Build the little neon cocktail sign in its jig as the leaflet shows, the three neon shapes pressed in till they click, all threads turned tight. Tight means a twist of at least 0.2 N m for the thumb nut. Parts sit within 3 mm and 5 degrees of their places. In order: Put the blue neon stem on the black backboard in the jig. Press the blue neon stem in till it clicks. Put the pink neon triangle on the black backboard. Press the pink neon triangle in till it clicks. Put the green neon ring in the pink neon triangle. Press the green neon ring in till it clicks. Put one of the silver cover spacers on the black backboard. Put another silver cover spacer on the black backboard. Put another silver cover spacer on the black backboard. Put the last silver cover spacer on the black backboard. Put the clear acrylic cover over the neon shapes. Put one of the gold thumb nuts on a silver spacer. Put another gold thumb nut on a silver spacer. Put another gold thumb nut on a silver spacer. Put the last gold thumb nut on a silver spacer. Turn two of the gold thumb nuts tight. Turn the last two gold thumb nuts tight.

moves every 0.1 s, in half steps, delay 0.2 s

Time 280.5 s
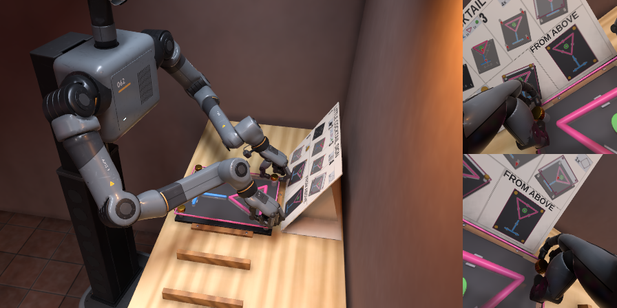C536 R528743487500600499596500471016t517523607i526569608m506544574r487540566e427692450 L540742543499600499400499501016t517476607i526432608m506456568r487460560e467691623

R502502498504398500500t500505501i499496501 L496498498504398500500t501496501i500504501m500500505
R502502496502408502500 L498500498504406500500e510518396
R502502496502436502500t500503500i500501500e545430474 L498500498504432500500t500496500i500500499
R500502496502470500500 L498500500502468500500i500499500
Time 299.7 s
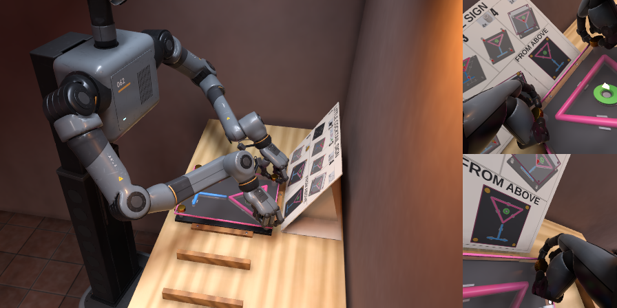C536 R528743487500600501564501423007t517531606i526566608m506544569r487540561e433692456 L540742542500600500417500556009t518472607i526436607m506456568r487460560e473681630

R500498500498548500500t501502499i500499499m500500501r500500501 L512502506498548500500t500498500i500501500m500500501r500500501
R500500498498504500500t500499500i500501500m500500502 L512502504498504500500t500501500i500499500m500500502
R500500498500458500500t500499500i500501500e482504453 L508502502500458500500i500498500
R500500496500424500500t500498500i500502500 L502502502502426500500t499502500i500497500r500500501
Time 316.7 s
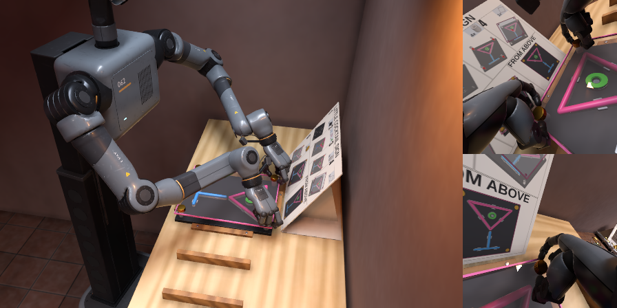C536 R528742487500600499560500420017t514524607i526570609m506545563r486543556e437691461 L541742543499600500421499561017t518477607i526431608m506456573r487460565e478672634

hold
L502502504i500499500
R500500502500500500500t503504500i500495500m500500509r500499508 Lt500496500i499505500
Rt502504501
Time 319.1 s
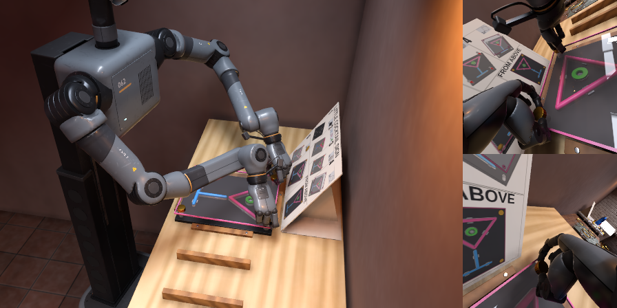C536 R528743487500600500523500403007t510531607i526565609m506544564r487542557e441691470 L541742542500600499452501588010t521473608i525437609m506455564r486458557e485663635

Ri499482490
Rt507509496i499489495 Lt498490496i499509495
Rt500501500i500499500 Lt500499500i500501500
Rt499499500i500501500 Lt500501500i500499500
Rt499498500i500502500 Lt500502500i500498500
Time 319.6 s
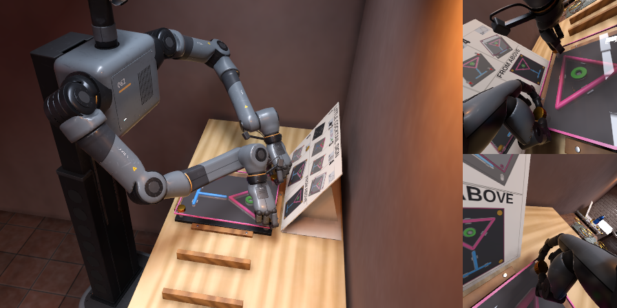C536 R528743487501600499522499402008t512530607i526565609m506545564r486543556e442691471 L541742542500600500453500588011t521473608i525437609m506455564r486457556e485663634

Rt499497500 Lt499503500i500498500
Rt499496501i500502500 Lt499503500i500497500
Rt502493501i501506499m500499504r500499503 Lt498507501i501491500m500501504r500501503
Rt505492501i501507499m500499507r500498506 Lt497507501i501490500m500501507r500501505
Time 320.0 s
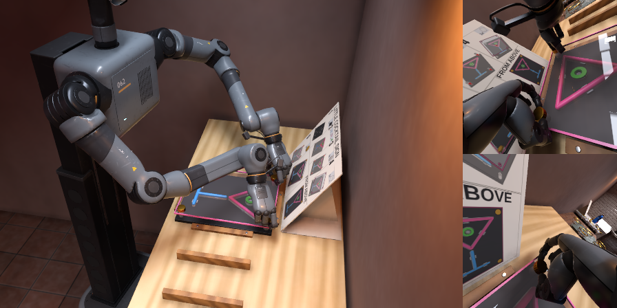C536 R527743487500600500521499402011t510528607i526567609m506545564r486543556e441691471 L541742542500600500453500588014t521476608i526436609m506455564r486457556e485663634

R500500500t506492501i500504500m500498508r500497507 Lt496506500i501491500m500501507r500501505
Rt507494500m500500506r500499506 Lt496504499m500500506r500501505
R500488498t506492499i500503500m500500504r500500504 L500488502t497507499i501493500m500500504r500501505e504486504
R500462498t504493499i500503500m500501503r500500503 L500460502i501493500m500499503r500501505
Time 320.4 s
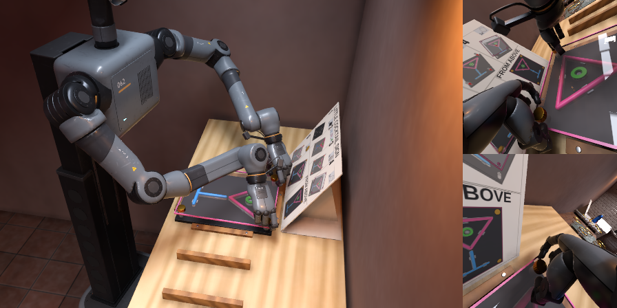C536 R527743487500600500521500402021t515520608i526573609m506543571r487540563e441691471 L541742542500600500453500588025t518482608i526426608m506457571r487458561e486663634

R496440498500496500500t500496500i501505500r500500502 L496436502500494500500t500507506i500493504
R488432500500488500500t497493508i500509508 L482430507500486500500t501506508i500495508
R476440499500478500500e484500461 L466438513500476500500t501504507m500500501
R468456497500470500500e474502451 L459450518500468500500
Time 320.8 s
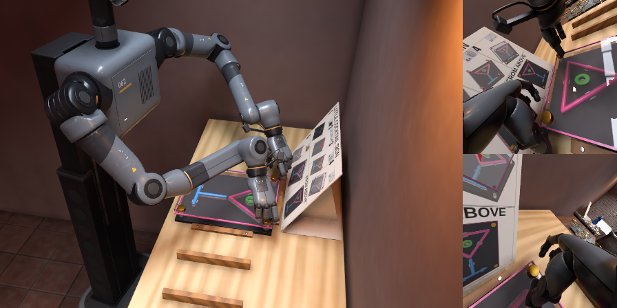C536 R527734487500600500523500403030t519514608i527577609m506544575r487540566e441691469 L541733543500600500451500587036t516489611i527417611m506456574r487460566e486658636

R464468497500464502500 L455462520500462500500
R464474497500464502500 L453468520500460500500
R464474497500464500500 L453468520500460500500
R464474497500464500500 L453466520500462500500
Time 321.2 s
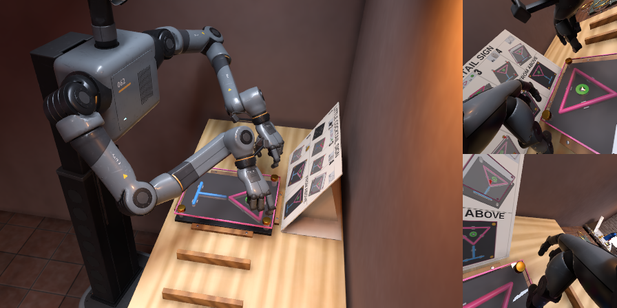C536 R520724487500600500545500411039t517509616i527584617m506544575r487540567e436691460 L532722547500600500431500572039t517491616i527416616m506456575r487460567e479654643

R464472497500464502500 L457468520502464500500
R462472497500464502500 L461472518502468500500
R464474497502466500500e466488453 L472480511500476500500
R470478497502468500500 L486492507
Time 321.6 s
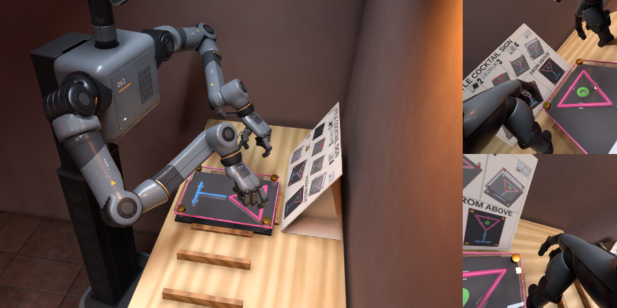C536 R512718486500600500567500426039t517509616i527584617m506544575r487540567e428691450 L522715551500600500414500551039t517491616i527416616m506456575r487460567e472652648

R478482499500476500500
hold
R498498500
hold
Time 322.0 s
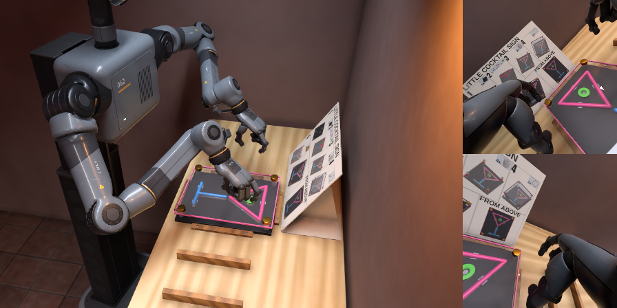C536 R506714486501600500581499441039t517509616i527584617m506544575r487540567e422689442 L519713552500600499410501544039t517491616i527416616m506456575r487460567e470652649

hold
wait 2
R498500498
hold
hold
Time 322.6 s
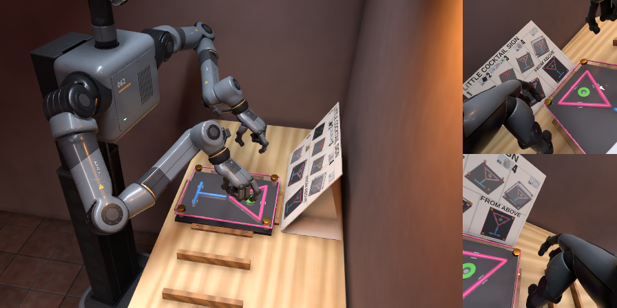C536 R506714486500600500581500441039t517509616i527584617m506544575r487540567e421689441 L519714552500600500410500544039t517491616i527416616m506456575r487460567e470652649

hold
hold
hold
hold
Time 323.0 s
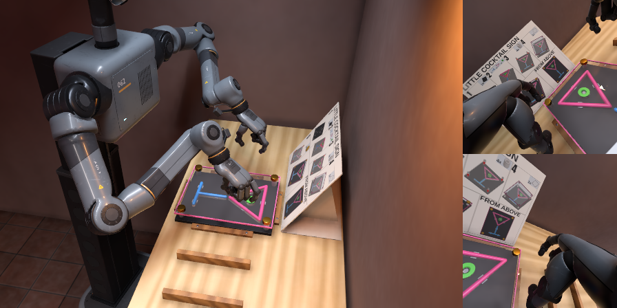C536 R506714486500600500581500441039t517509616i527584617m506544575r487540567e421689441 L519714552500600500410500544039t517491616i527416616m506456575r487460567e470652649

hold
hold
hold
hold
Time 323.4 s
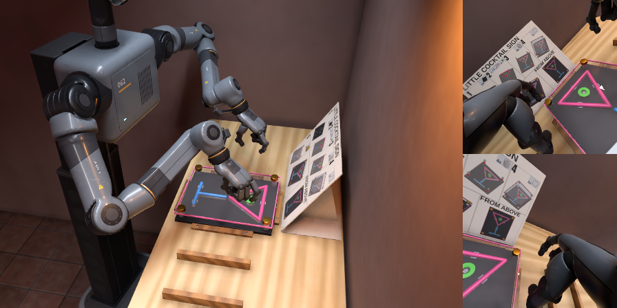C536 R506714486500600500581500441039t517509616i527584617m506544575r487540567e421689441 L519714552500600500410500544039t517491616i527416616m506456575r487460567e470652649

done
